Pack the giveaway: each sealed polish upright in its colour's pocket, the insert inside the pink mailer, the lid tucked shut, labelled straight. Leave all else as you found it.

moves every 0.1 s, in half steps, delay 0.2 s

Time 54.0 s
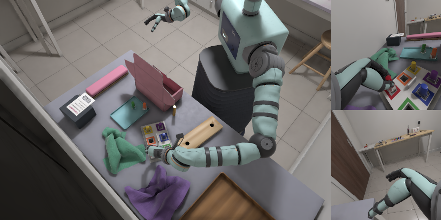C559 R481710508428554456459518589081t513490603i518589604m503590605e525634558 L493729334498586551600501503009t513471605i517449606m504450606e589683320

L502518500
L502522500
L502526502t500492498i500506498m500502499
L504524503t499498499i500503499m500501499
L504514501t497502500i500501500m500499500
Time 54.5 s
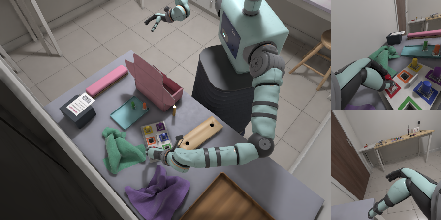C559 R481710509428554456459518589081t513490603i518589604m503590605e525634558 L492733334496586551600502504008t515470605i517448606m504450605e588686321

Lt496503500i500501499m500499500
Lt496505501i500501499m500499500
Lt496506501i499501499m500498500
Lt495510501i499499499m500496500
Lt494512501i500499499m500496500
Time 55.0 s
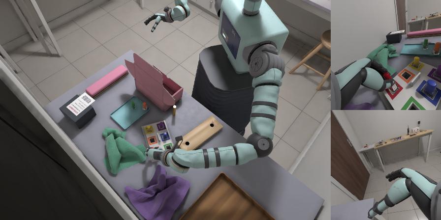C559 R481710509428554456459518589081t513490603i518589604m503590605e525634558 L492735334497586551600501504011t518469603i517444606m503447606e588687322

Lt494509501m500498500
Lt497503500i501500500
Lt500499500i501501500m500501500
Lt501497500
hold
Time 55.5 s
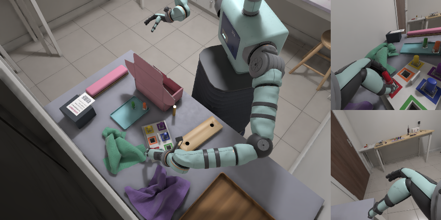C559 R481710508428554456459518589081t513490603i518589604m503590605e525634558 L492736334497586550600501504024t512480605i517443605m503443606e588687322

hold
hold
hold
L506496503
L511496504
L514498503
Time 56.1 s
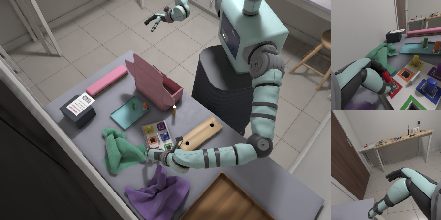C559 R481710508428554456459518590081t513490603i518589604m503590605e525634558 L492736334497586550600501504020t512477605i518444605m503444606e588687322

L514498503
hold
hold
hold
L502496502503500493500
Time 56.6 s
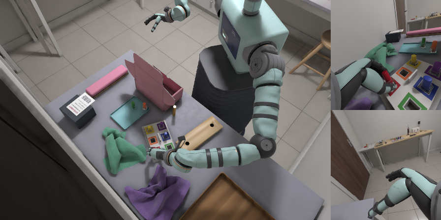C559 R481710508428554456459518590081t513490603i518589604m503590605e525634558 L495736335497586550600501504020t512477605i518444605m503444606e591687321

L500494500507498487500
L498490500509498483500i500501500
L498490500510500480500
L496490499510500480500
L496490499510500480500
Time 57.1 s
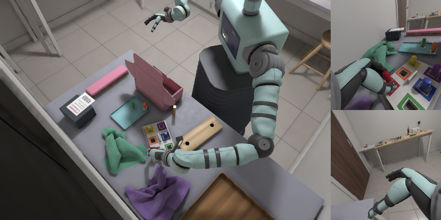C559 R481710508428554456459518590081t513490603i518589604m503590605e525634558 L495735335504584554600493505020t512477605i518444605m503444606e588685321

L498492498510500480500
L498492498510500480500
L496492497510500481500
L496492497507498485500
L500496502503500493500
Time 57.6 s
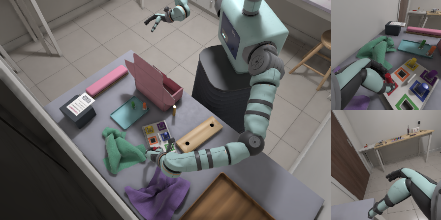C559 R481710508428554456459518590081t513490603i518589604m503590605e525634558 L494734334520575563596473503020t512477605i518445605m503444606e579683323

L502496502500500498500
hold
Lt500497500i500502500m500504500
Lt500494500i500504500m500506500
Li500504500m500506500
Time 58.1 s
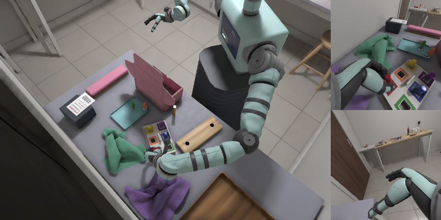C559 R481710508428554456459518590081t513490603i518589604m503590605e525634558 L494733334524572565594466502020t512477605i518445605m503444606e575683324

Lt500495499i500504500m500499499
Lt500499499i500505500m500498499
Lt500497499i500501500m500503499
Lt501493498i499503498m500505499
hold
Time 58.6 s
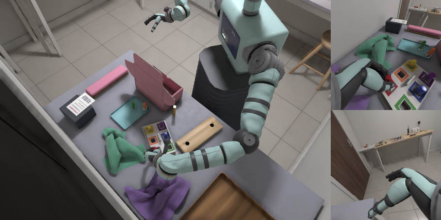C559 R481710508428554456459518590081t513490603i518589604m503590605e525634558 L493733334524572565594466502012t512473605i518448606m503447605e575683324

hold
Li500504499
Lt500492498i500505499m500504499
hold
hold
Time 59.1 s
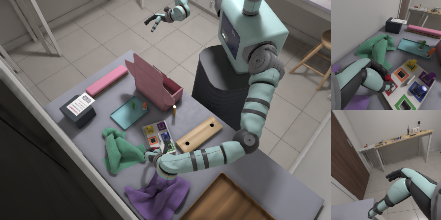C559 R481710508428554456459518589081t513490603i518589604m503590605e525634558 L494733334524572565594466502010t513472604i517448605m503449605e575683324

L504488501496500509500
L506478503492500521500
L507480503489500526500t500491497i500505498
L509488504489502528500
L509494504488502530500m501504498
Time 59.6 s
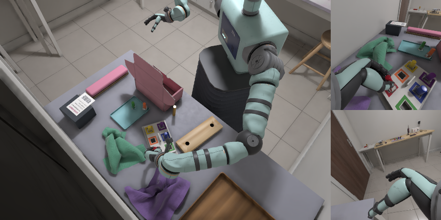C559 R480710508428554456459518589081t513490603i518589604m503590605e525634558 L494731334519575563596473503010t513471604i518449605m503450605e579682322

L509494504488500530500i500506498
L509494504489500526500m501505498e538502495
L507494503490500522500
L506496503495500513500
Lt500490497
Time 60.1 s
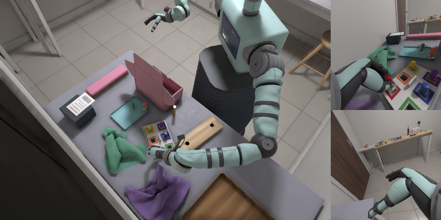C559 R481710508428554456459518589081t513490603i518589604m503590605e525634558 L495730334498585553600500504010t513471604i518449605m504449605e591683320

L502498502
Lt501490497
hold
hold
L502498502494498501500
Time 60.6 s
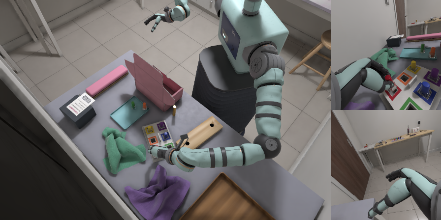C559 R480710508428554456459518589081t513490603i518589604m503590605e525634558 L495730335493585551600506504009t513471604i518449605m504450605e593684320

L502500502490496500500
L501500504488494500500
L501500504490494500500
L502500502494496499500
hold
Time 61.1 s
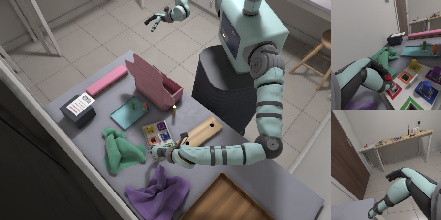C559 R481710508428554456459518590081t513490603i518589604m503590605e525634558 L495731335492589546600506506009t513471604i518449605m504450605e594682319

hold
hold
L504500501
L504506501
L502510502
L502510502m500506497
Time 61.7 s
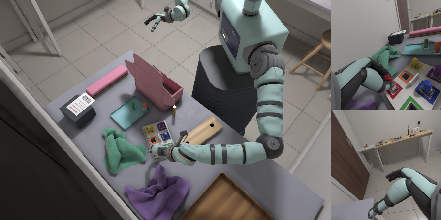C559 R481710508428554456459518589081t513490603i518589604m503590605e525634558 L495732335491590543600506508009t513471604i518449605m504450605e594681319

L502514500
L502518500t500492498i499504499m500504498
Lt500497500i500501500m500501500
L502502500t500501500i500499500m500499500
Li500499500m500498500
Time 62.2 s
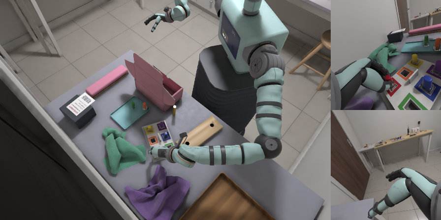C559 R481710508428554456459518589081t513490603i518589604m503590605e525634558 L495736335491590543600506508010t513472604i518449605m504450605e594684320

Lt500502500i500498500m500498500
L502496502t500502500i500498500m500497500
Lt500503500i500497500
Li500498500m500497500
Lt500502500
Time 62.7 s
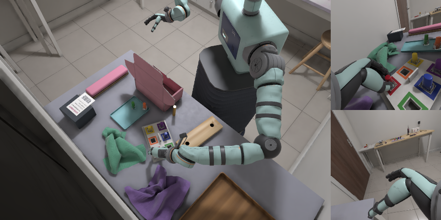C559 R481710508428554456459518590081t513490603i518589604m503590605e525634558 L495737335491590543600506508015t513474605i518446605m504446605e594684320

hold
Lt500501500
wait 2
L502476500t500501500
L502452502t500503500i499497500m500498500
L499438508500502500500t500503500m500497500
L492434519i500498500m500498500
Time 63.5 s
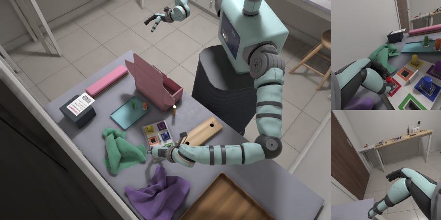C559 R481710508428554456459518590081t513490603i518589604m503590605e525634558 L495733335491590543600506508020t513477605i518444605m503444606e594683320

L475452548504506499500
L457476575507508497500
L449490588507508497500
L448492590509510498500
L450492590509510498500
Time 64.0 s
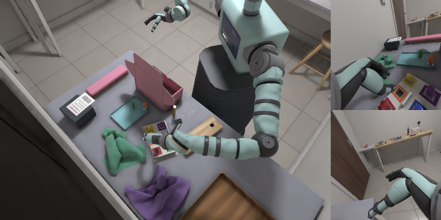C559 R481710508428554456459518590081t513490603i518589604m503590605e525634558 L488722347495588546600504504025t513480605i518442605m503442606e588678319

L450492590509508498500
L450492590509508498500
L450494590507508497500
L453506587506506499500
L456518579504506499500
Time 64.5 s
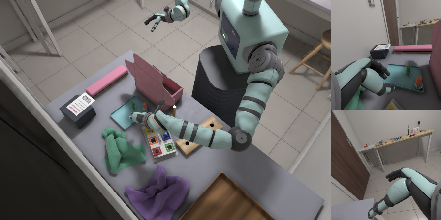C559 R481710508428554456459518590081t513490603i518589604m503590605e525634558 L474721372502585553600501495025t513480605i518442605m503442606e569684326

L466526559
L480526541
L492514521502500502500
hold
hold
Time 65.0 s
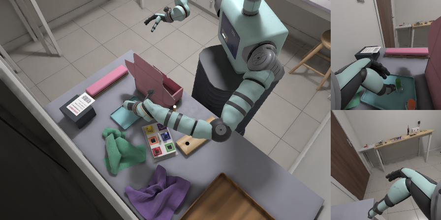C559 R480710509428554456459518589081t513490603i518589604m503590605e525634558 L464727389505583556600500491025t513480605i518442605m503442606e555690338

hold
hold
hold
L503504515
L507512530
L507520530
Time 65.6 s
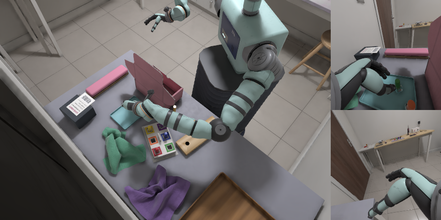C559 R480710509428554456459518589081t513490603i518589604m503590605e525634558 L464728389505583556600500491025t513480605i518442605m503442606e555690338

L504526521
L504528511
L502524502
L502514500
hold
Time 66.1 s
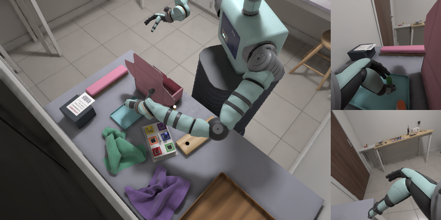C559 R480710509428554456459518589081t513490603i518589604m503590605e525634558 L465735395505583556600500491025t513480605i518442605m503442606e554694341

hold
Lt500496500i500502500m500503500
Lt500494500i500504500m500506500
Li500504500
Lt500495500i500505500m500506500
Lt500495500i500505500m500506500
